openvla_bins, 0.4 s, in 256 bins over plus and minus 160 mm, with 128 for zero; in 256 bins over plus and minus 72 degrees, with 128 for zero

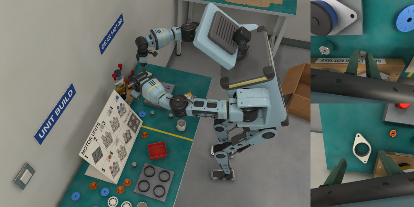R -74 -250 1851, 6 61 79, 1 79 -61, 75. L -115 -33 1737, -14 50 86, -56 67 -48, 17. Base. Camera 1395, -4 -61 -79

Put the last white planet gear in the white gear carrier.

128 128 128 128 128 128 174 165 98 87 126 146 149 30 128 128 128
